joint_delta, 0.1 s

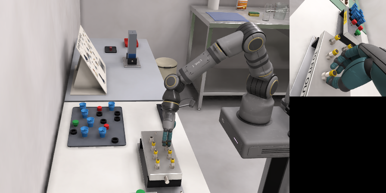R joints -39 29 -34 110 -108 -48 71, 469 168 110, 0 0 -100, 38 93 0, 15, tips 13 26 104, 20 53 105, 5 54 104. Torso joints 547. Base. Camera 720 1181 812, -14 -88 -45, -99 13 5

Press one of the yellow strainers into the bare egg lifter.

R493484491497480494522504t500498500i500503500m501501500 B500500500
